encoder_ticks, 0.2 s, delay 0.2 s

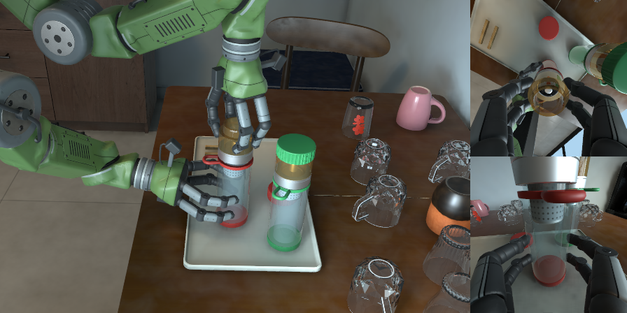R joints -64 2 28 20 63 86 14, 472 51 61, 96 -20 -18, -20 -98 0, 54, tips 18 -35 146, 18 35 146, -18 35 146, -18 -35 146. L joints -21 0 36 79 67 -156 -155, 476 50 192, 0 0 -100, 46 -89 0, 45, tips 19 30 146, 18 -31 146, -18 -30 146, -18 30 146. Torso joints 789. Base. Camera 375 -696 656, 11 82 -56, 99 -10 4
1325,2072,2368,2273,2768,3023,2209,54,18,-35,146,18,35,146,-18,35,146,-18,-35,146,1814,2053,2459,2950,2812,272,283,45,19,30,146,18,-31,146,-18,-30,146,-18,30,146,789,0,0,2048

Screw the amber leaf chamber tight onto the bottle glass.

1325,2070,2369,2274,2766,3023,2211,39,18,-12,140,18,1,135,-18,1,135,-18,-2,136,1815,2051,2465,2946,2812,272,297,50,20,33,146,18,-34,147,-18,-32,147,-18,32,146,789,0,0,2048
